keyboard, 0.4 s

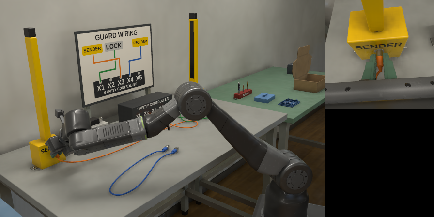R -399 515 1099, -54 67 50, 67 0 74, 13. Base. Camera 569, -1 31 95, 100 3 0

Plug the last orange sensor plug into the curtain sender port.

> a1 w1 z14
